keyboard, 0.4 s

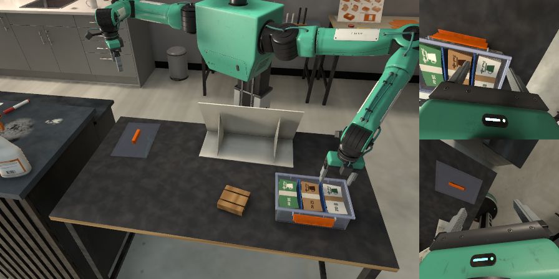R -447 570 1256, -1 100 1, -45 -1 89, 110. L 436 782 699, -4 100 6, 99 5 -15, 86. Base. Camera 893, -2 64 77, 100 2 0

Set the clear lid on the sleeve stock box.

L> d1 r20
